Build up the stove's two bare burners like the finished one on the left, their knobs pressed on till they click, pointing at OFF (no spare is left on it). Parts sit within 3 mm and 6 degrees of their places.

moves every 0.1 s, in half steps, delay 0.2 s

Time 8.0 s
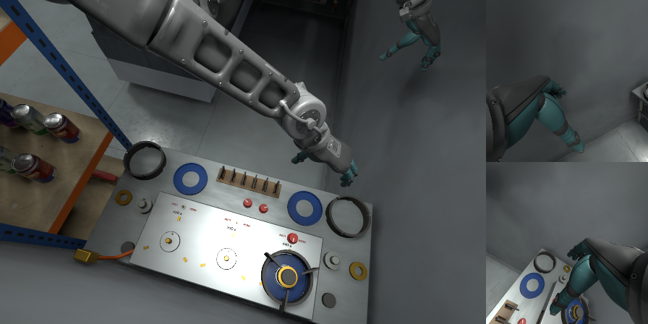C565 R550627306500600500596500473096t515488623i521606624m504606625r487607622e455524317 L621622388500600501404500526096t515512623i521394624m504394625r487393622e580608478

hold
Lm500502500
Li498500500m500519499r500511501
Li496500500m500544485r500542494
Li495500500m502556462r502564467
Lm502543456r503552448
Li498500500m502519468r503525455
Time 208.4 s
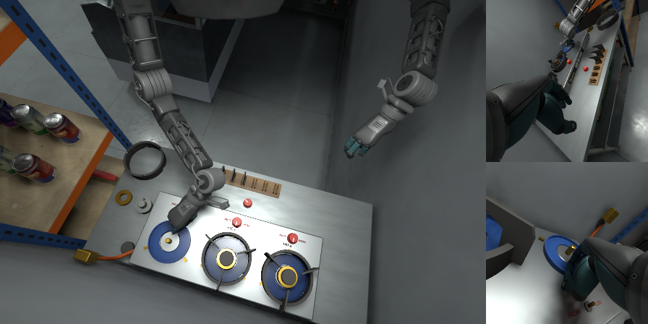C565 R459708284485598485427479435000t517538606i519551608m506545563r490542556e434648383 L596664339511599488582497557036t515478624i524428626m507428626r490460566e634594440

hold
R498502502t503513492i503487491
Rt500501500i500499500
R500502500t500498500i500502500
Rt500496500i500504500
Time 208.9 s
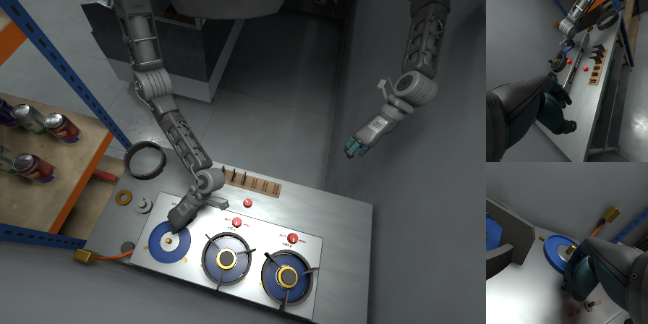C565 R459709284486598485427480435000t517538606i519551608m506545563r490542556e434649383 L596664339511599488582497557036t515478624i524428626m507428626r490460566e634594440

Rt501490500i499513500m500500502r500499502
R500500502t500490501i498514500m500499507r500499505
R500488500t500496500m500498508r500498507
R500474500t500499500i499503500m500499507r500498506
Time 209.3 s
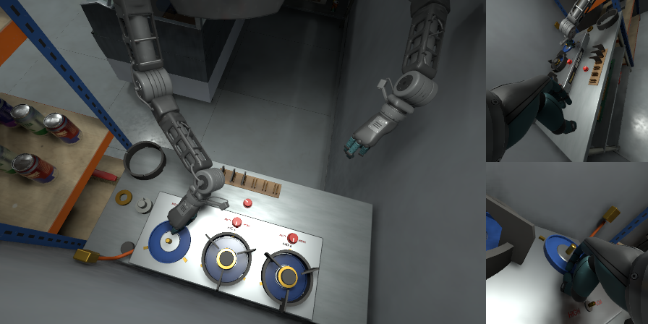C565 R459709284486598486427480435001t517534606i519556608m506545563r490542556e434649383 L596664339511599488582497557036t515478624i524428626m507428626r490460566e634594440

R500452498t501502499i500499500m500500505r500499505
R498440500t501501500i500498500
R498442500i500498500
R500452500r500500501e483494489
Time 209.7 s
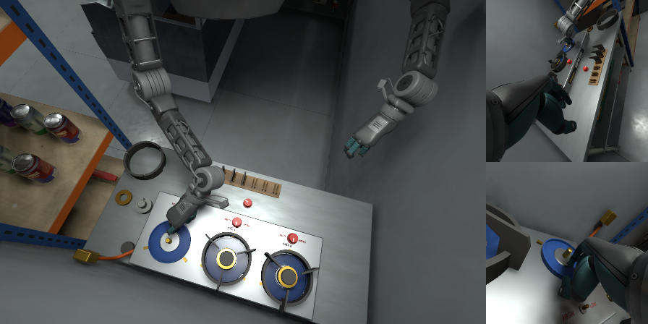C565 R459703284486598486427480435010t517529606i518565608m506543572r490540564e433649383 L596664339511599488582497557036t515478624i524428626m507428626r490460566e634594440

R500472498e485494487
Re494498494
hold
hold
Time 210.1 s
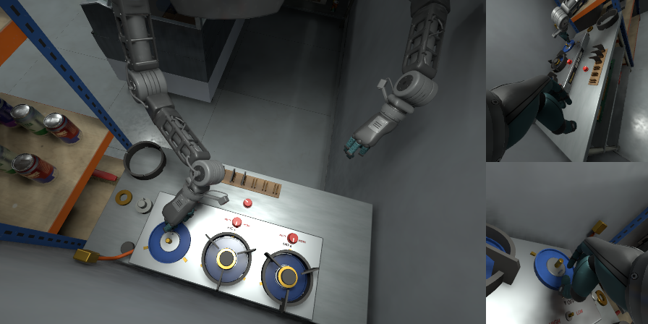C565 R459693284486598485427480435008t518530607i518564608m506544574r490540566e430648382 L596664339511599488582498557036t515478624i524428626m507428626r490460566e634594440

R500500500
Rt500497504i499504506m500500505r500500501
Rt500486514i498517515m499502520r500498513
R500500500t500471517i499531516m498523542r499511539
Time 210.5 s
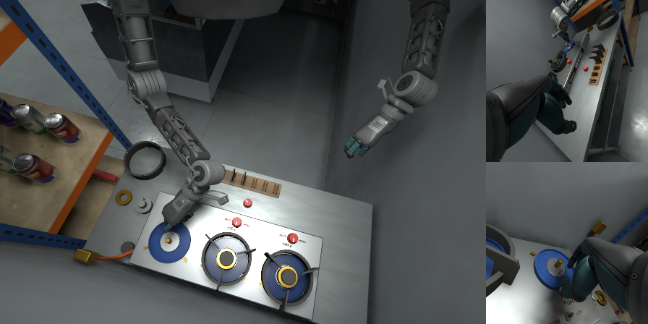C565 R459693284486598486427480435008t518530607i518564608m506544574r490540566e430648382 L596664339511599488582498557036t515478624i524428626m507428626r490460566e634594440

Rt499467513i501535509m496555545r497547554
Rt499471504i505524502m498554531r498565541
Rt498484499i504509500m500538510r499550518
Rt498493498i504503499m501518500r500527500
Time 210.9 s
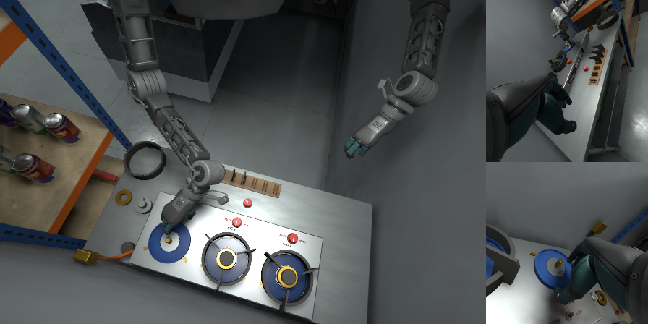C565 R459693284486598486427480435059t518504624i516594625m504563616r489549605e430648382 L596664339511599488582497557036t515478624i524428626m507428626r490460566e634594440

Rr500511498
hold
Ri500501500m500502500
hold
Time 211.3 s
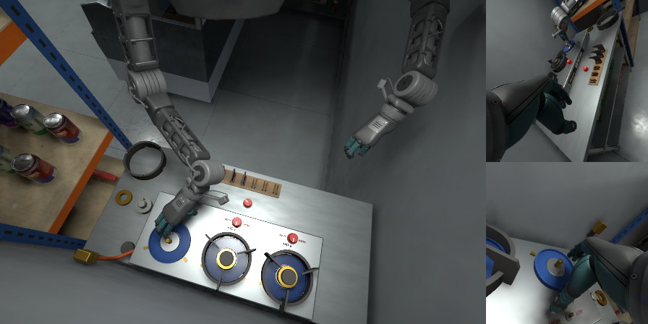C565 R459693284486598486427480435096t515489623i521605624m504604625r488603622e430648382 L596664339511599488582497557036t515478624i524428626m507428626r490460566e634594440

hold
R498500508t500515501i500484501m500489500r500489500
R493502518500498500500t500517501i500488501m500488500r500488500
R486506531498496502500t500515501i500487500m500489500r500488500 L500500500
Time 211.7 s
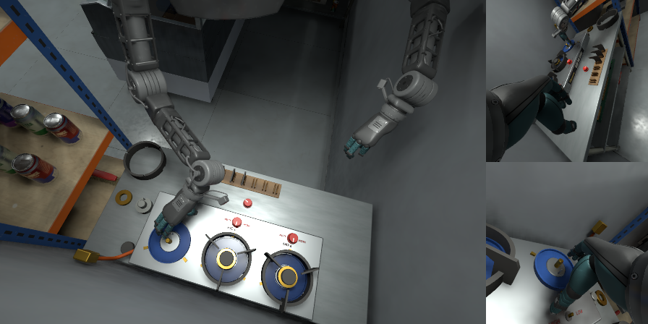C565 R459693284486598486427480435096t515488623i521606624m504607625r488607621e430648382 L596664339511599488582497557036t515478624i524428626m507428626r490460566e634594440

R479506543498494504500t500512500i500489500m500488500r500488500e454512531
R475508559496492504500t500513500i500488500m500488500r500488500e439512543
R468510570496490506500t500513500i500488500m500488500r500488500e434514558
R465512580496488506500t500511500i500488500m500488500r500488500e434512568
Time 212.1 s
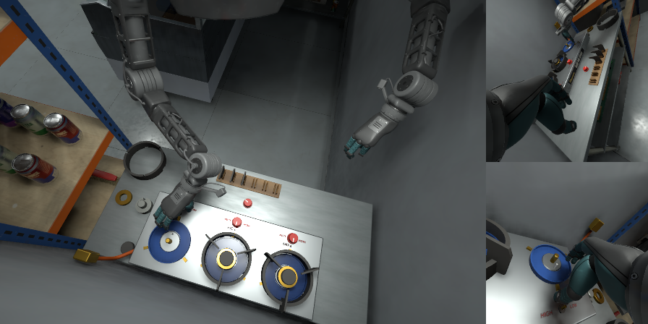C565 R456694290485598484429478433070t515506624i521589625m504593626r488592622e424651387 L596664339511599488582497557036t515478624i524428626m507428626r490460566e634594439

R465512582496488506500t500509500i500488500m500488500r500488500e432504570
R465512580496488506500t500507500i500495500m500488500r500489500e434496568
R465512580496488506500t500502500i500495500m500494500r500495500e434492566
R465512580496488506500t500503500m500495500r500496500e434486564
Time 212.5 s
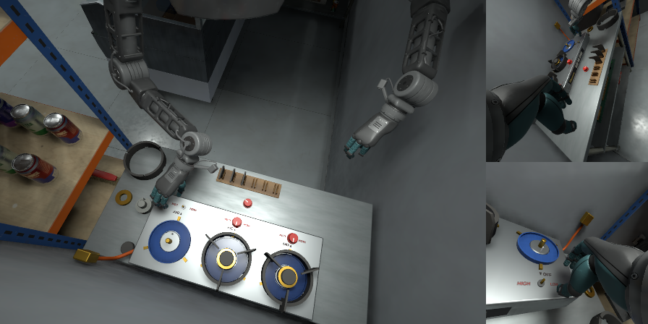C565 R449696307483596479436473428040t515520624i521573625m504577626r488576622e409653401 L596664339511599488582498557036t515478624i524428626m507428626r490460566e634594439

R463512580496490504500t500507498i500494499m500498499e434478562
R463512580494490504500t500502500i500499500m500498500e436470560
R465512580494488506500e437466556
R465512582496488506500e439462553
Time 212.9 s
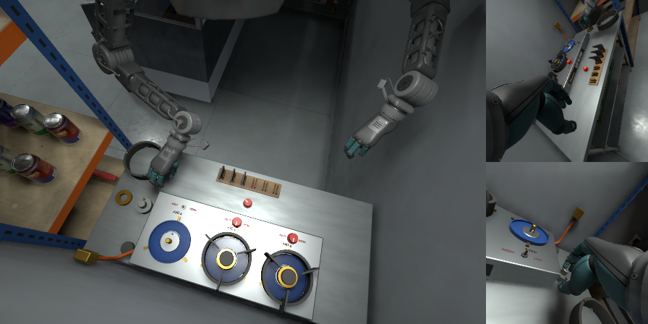C565 R441699324481595474443468424028t515525624i521568625m504569625r488569622e395650416 L596664339511599488582498557036t515478624i524428626m507428626r490460566e634594439

R465512580496488504500e443456547
R465512580494488504500e445452543
R465514580494488504500e450450537
R467514578494488504500e456452531
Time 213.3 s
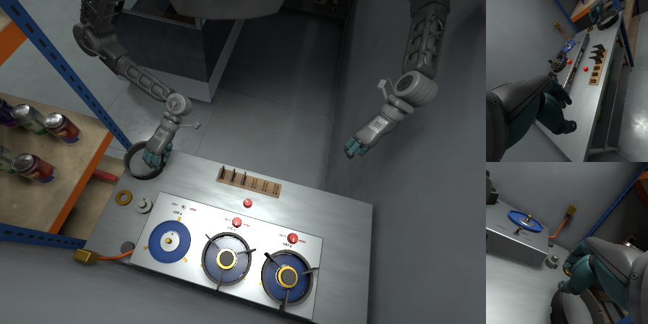C565 R433702342481593469451463421028t515525624i521568625m504568626r488569622e381641427 L596664339511599488582498557036t515478624i524428626m507428626r490460566e634594439

R470516572496490504500e463458524
R475520559496492504500
R479522545496494502500
R486524531498496502500
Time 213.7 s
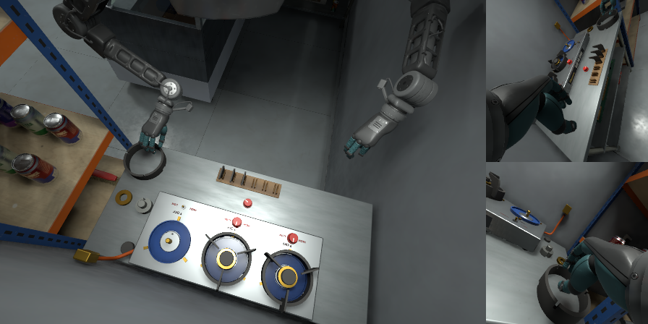C565 R425705359481591463459459419028t515525624i521568625m504568626r488569622e371631434 L596664339511599488582498557036t515478624i524428626m507428626r490460566e634594439

R491522518
R498516508
R500510502
R500506498
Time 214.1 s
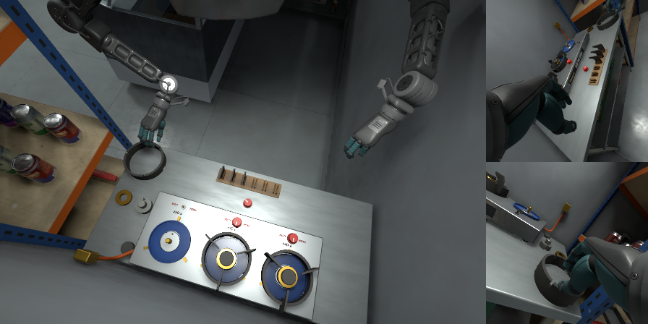C565 R422709366481590461462456418028t515525624i521568625m504568626r488569622e369628437 L596664339511599488582498557036t515478624i524428626m507428626r490460566e634594440

R500502498500498500500
hold
R500500500500500500500
hold
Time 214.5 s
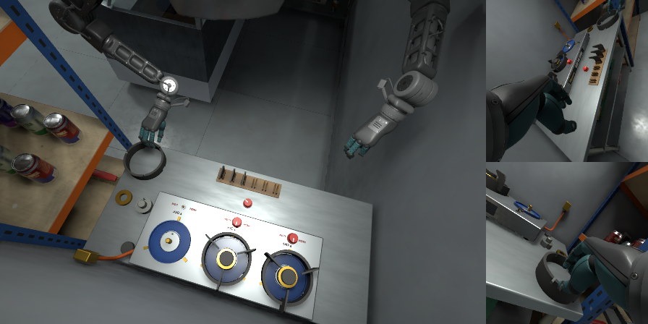C565 R422711366481590461463456418028t515525624i521568625m504568626r488569622e370629437 L596664339511599488582497557036t515478624i524428626m507428626r490460566e634594440

R500504502
R498506504
R498508506502502500500
R500506506
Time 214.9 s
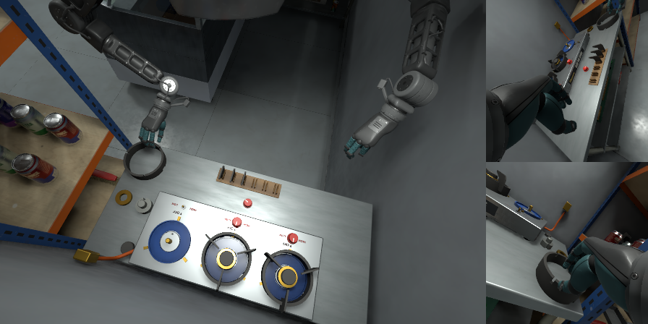C565 R422711366481590461463456418028t515525624i521568625m504568626r488569622e370629437 L596664339511599488582497557036t515478624i524428626m507428626r490460566e634594440

R500504502
hold
hold
hold
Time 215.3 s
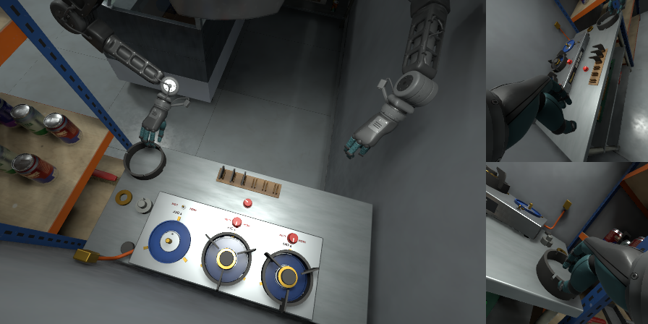C565 R422713367481590462462457418028t515525624i521568625m504568626r488569622e370629437 L596664339511599488582497557036t515478624i524428626m507428626r490460566e634594440

R500508500t500505500i500495500m500494500r500495500
R500518500
R502528500500498498500t500505500i500494500m500494500r500495500
R502532500t500505500i500494500m500494500r500495500
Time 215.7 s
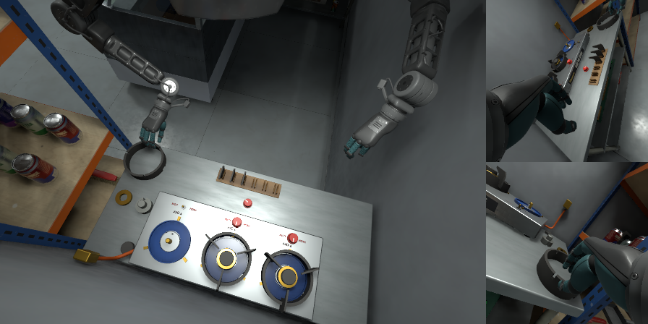C565 R421714367481590461462457418023t515527625i521566626m504565626r488566622e371629437 L596664339511599488582497557036t515478624i524428626m507428626r490460566e634594440

R500530500t500504500i500494500m500494500r500495500
R500522500t500505500i500494500m500494500r500495500
Rt500505500i500499500m500494500r500495500
R500504502t500505500m500494500r500495500
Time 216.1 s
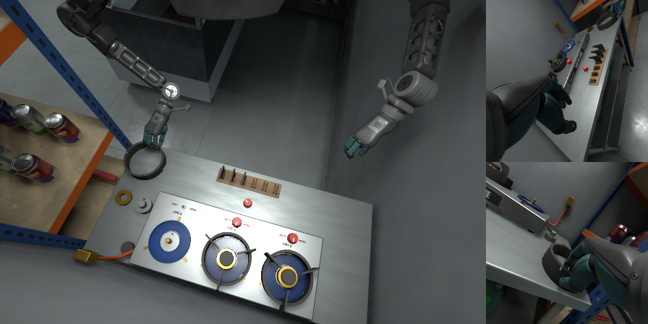C565 R422720367482590461462457418011t515533625i521560626m504558626r488560622e373632438 L596664339511599488582497557036t515478624i524428626m507428626r490460566e634594440

Rt500508498i500493498m500497499r500493499
Rt503525489i499481493m501493495r500495498
Rt505540477i498472487m501488492r501492497
Rt506544471i498471484m501486491r501491496
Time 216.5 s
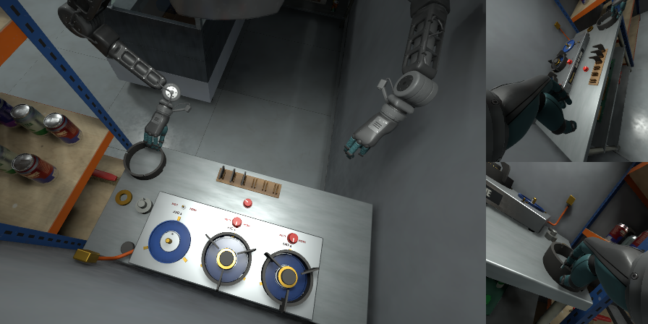C565 R422721367482590461463457418005t515536625i521559626m504555626r487557623e374633438 L596664339511599488582498557036t515478624i524428626m507428626r490460566e634594440

Rt504537478i498475487m500489493r501492497
Rt503532482i498477489m500490494r501493497
Rt505534481i499476489m499489494r501493497
hold
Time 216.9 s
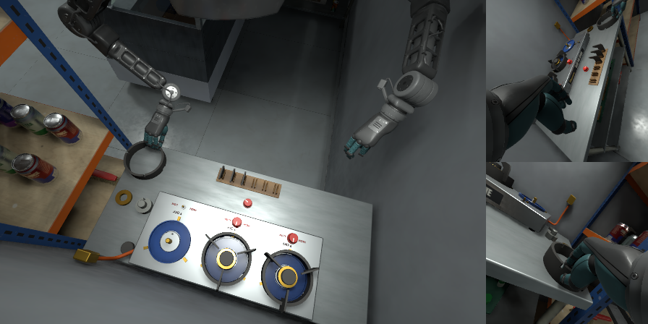C565 R422721367482591462463458417002t516538623i521557625m505554625r487556622e374633438 L596664339511599488582497557036t515478624i524428626m507428626r490460566e634594440

hold
hold
Rt504534481
hold
hold
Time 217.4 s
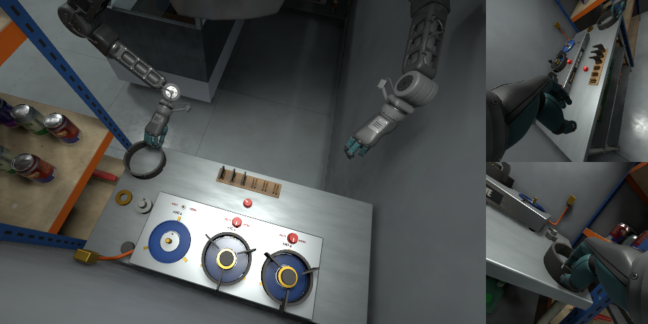C565 R422721367483591462463458417002t516538623i520557625m503554625r487556622e374633438 L596664339511599488582497557036t515478624i524428626m507428626r490460566e634594440

hold
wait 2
R500490500
R500476500
R500456498
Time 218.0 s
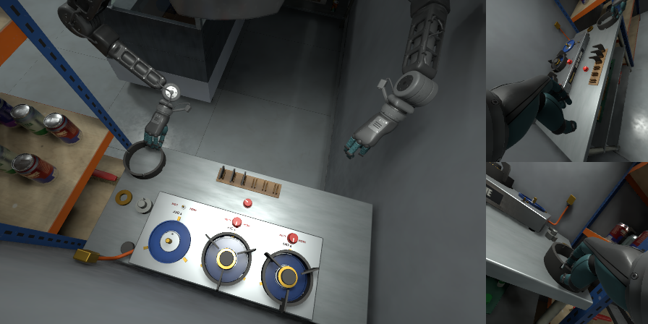C565 R422721367482591462462458417002t516538623i520557625m503553625r487556622e374633438 L596664339511599488582497557036t515478624i524428626m507428626r490460566e634594440

R500440494
R507434482498504502500e483482489
R516430469498506502500
R527440445498508502500
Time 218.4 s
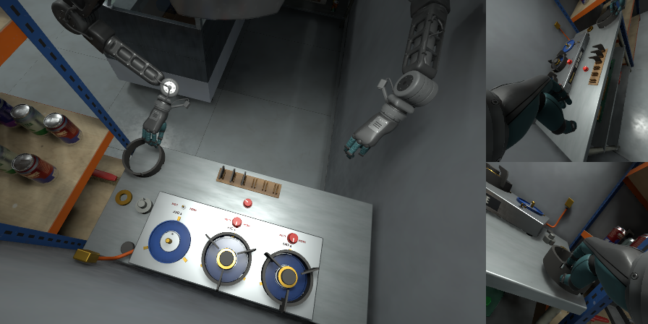C565 R422713367483591462462459417003t516538623i520558626m503553625r487555622e370629438 L596664339511599488582497557036t515478624i524428626m507428626r490460566e634594440

R534456428498510502500
R543470414498512502500
R548474407496514504500
R548476405496514504500e573566452
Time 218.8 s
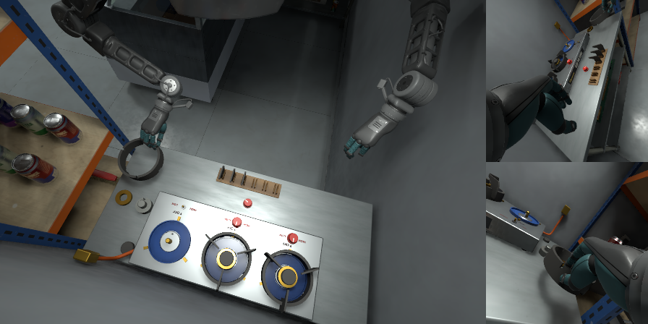C565 R427702357481591464457459419002t517538623i520558626m503553625r487555622e373632434 L596664339511599488582497557036t515478624i524428626m507428626r490460566e634594439

R548476405498514502500e574558440
R548476403498512502500e580550437
R550478403498512502500e584542433
R550478405498514502500e584534429
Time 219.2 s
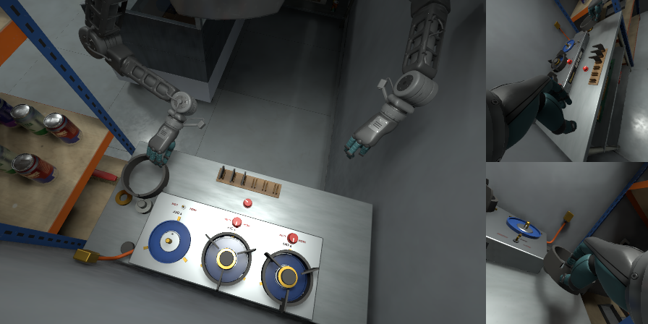C565 R438697336476591466449459424002t517538623i520558626m503553625r487555622e388646424 L596664339511599488582497557036t515478624i524428626m507428626r490460566e634594439

R548476405498514502500e587524425
R548476405498514502500e587512421
R548478405498514502500e587502419
R550476403498512502500e587492417
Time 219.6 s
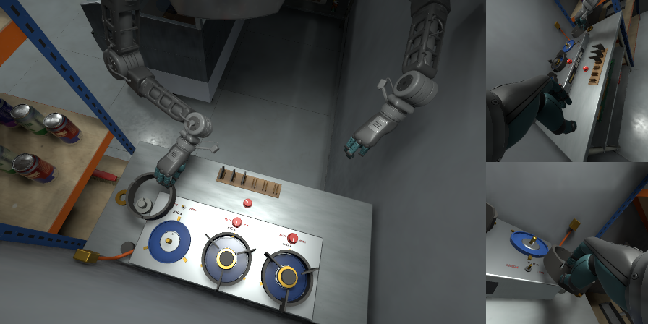C565 R448693315473591469442459430003t517538623i520558626m503553625r487555622e407654409 L596664339511599488582497557036t515478624i524428626m507428626r490460566e634594439

R550476405498512502500e585482417
R545484414498512502500
R538494428498510502500
R527510447498506502500
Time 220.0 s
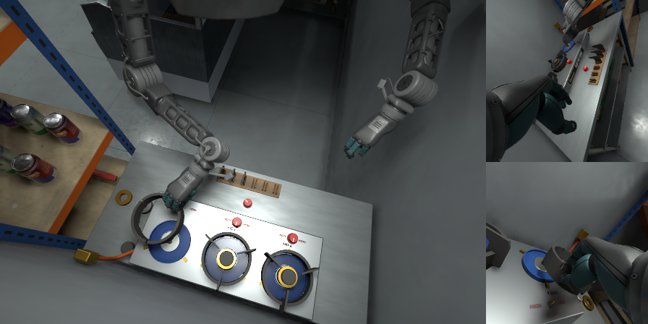C565 R459688294470591471435459436002t517538623i520558626m503553625r487555622e426652391 L596664339511599488582497557036t515478624i524428626m507428626r490460566e634593439

R516522465498504502500
R507530484
R502532496
R500526500
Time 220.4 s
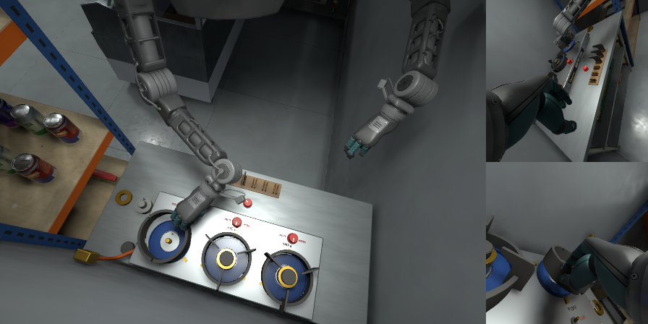C565 R465691282468591473431459440003t517538623i520558626m503553625r487555622e439647380 L596664339511599488582497557036t515478624i524428626m507428626r490460566e634593439

R500514500
R500504500
hold
hold
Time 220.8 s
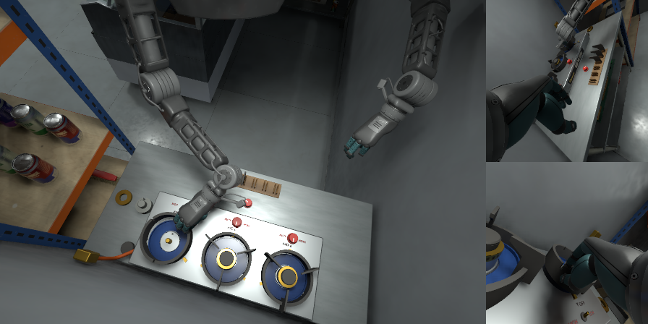C565 R465696281468591473431458440002t517538623i520557626m503553625r487555621e441646380 L596664339511599488582497557036t515478624i524428626m507428626r490460566e634593439

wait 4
R498498498
hold
hold
hold
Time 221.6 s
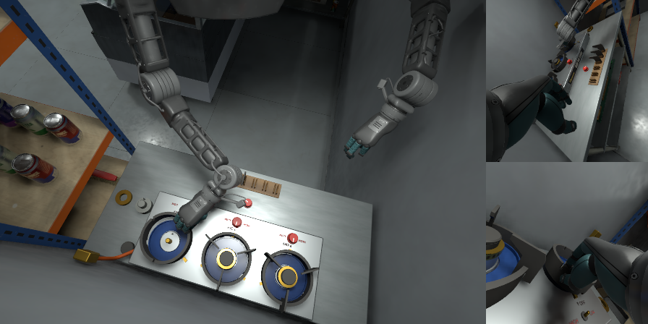C565 R465697281468591473432458440002t517538623i520557626m503553625r487554621e441646380 L596664339511599488582497557036t515478624i524428626m507428626r490460566e634594439

R502498498498498504500
R504500498498496508500
R506502498497494512500
R508502496495492512500
R508504496496494508500
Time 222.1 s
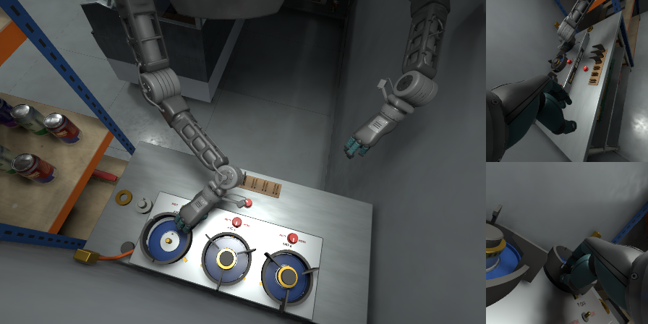C565 R466697281466589471434455440002t517538623i520558626m503552625r487554621e441646379 L596664339511599488582497557036t515478624i524428626m507428626r490460566e634594439

R502506498
R500504498
R496504498500500500500
R496504496502500498500
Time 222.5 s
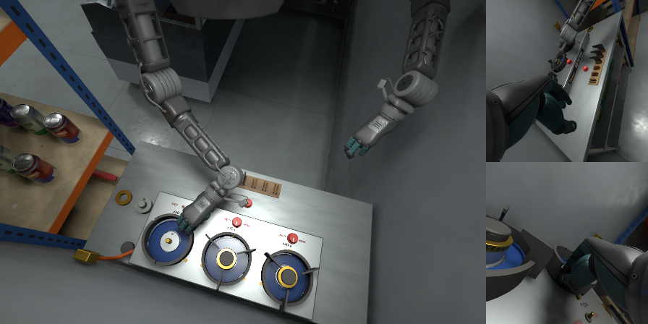C565 R466699280463588468438452438002t517538623i520558626m503552625r487554621e442646379 L596664339511599488582497557036t515478624i524428626m507428626r490460566e634594439

R498506498502500498500
R500506498502500498500
R500508500502500498500
R500506500
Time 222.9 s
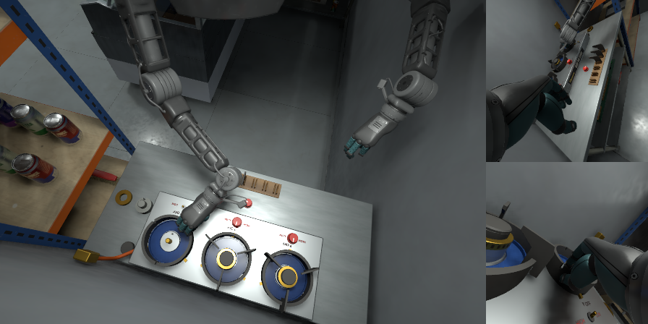C565 R466701280465589470437454438002t517538623i520557626m503552625r487553621e442646379 L596664339511599488582497557036t515478624i524428626m507428626r490460566e634594439

hold
hold
R500498502
R500492502
R500484500
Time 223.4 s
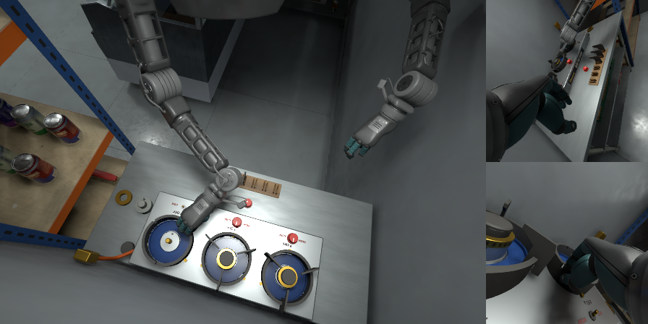C565 R466701280466589470436455437002t517538623i520557626m503552624r487553621e442645379 L596664339511599488582497557036t515478624i524428626m507428626r490460566e634593439

R500478498
R500480500
R500484500
hold
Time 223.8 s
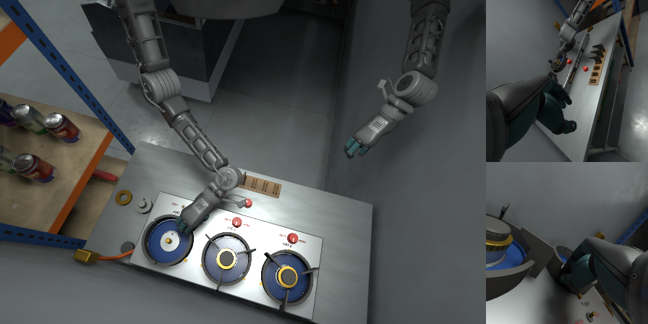C565 R466699280466589471436455437002t517538623i520557626m503552624r487554621e441646379 L596664339511599488582497557036t515478624i524428626m507428626r490460566e634594439

hold
hold
R502496502498498504500
R504496504496496508500
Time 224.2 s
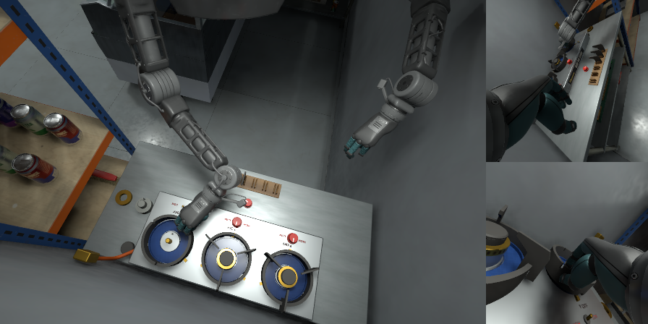C565 R466698280467590471436456437002t517538623i520558626m503552625r487554621e441646379 L596664339511599488582497557036t515478624i524428626m507428626r490460566e634594439

R506498504493496512500
R506498504491494512500
R506498504491496510500
R504502504t504534481
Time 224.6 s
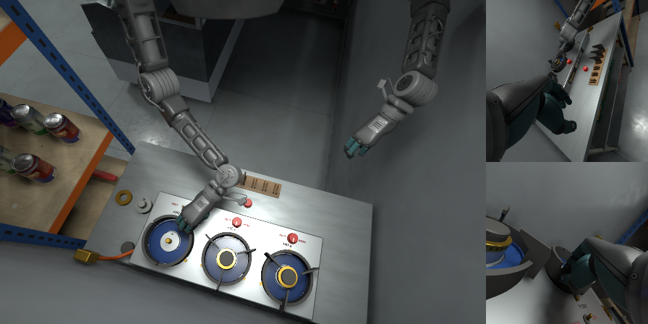C565 R466698281463587467440451437002t517538623i520558626m503553625r487555621e440646380 L596664339511599488582497557036t515478624i524428626m507428626r490460566e634594439

R502504500
R496502496500500502500t503534481
R494502496500500500500t502534481
R496506498502500498500t501534481
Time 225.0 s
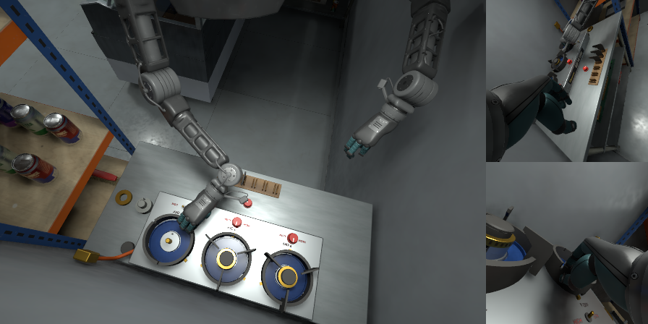C565 R467699281462586465442448437002t518538623i520558626m503552625r487554621e440647381 L596664339511599488582497557036t515478624i524428626m507428626r490460566e634594439

R498508500502500498500t500535481
R500506498500500498500
R500504500
hold
